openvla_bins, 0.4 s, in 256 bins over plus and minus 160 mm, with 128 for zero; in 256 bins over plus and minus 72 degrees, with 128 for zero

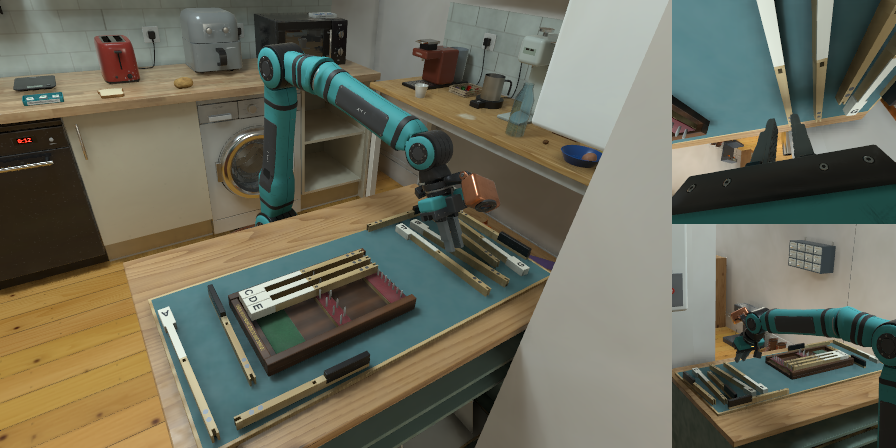R 272 48 949, 28 96 10, 81 -29 51, 20. Camera 1520, 4 -83 -55

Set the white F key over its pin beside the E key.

129 134 133 128 129 129 45
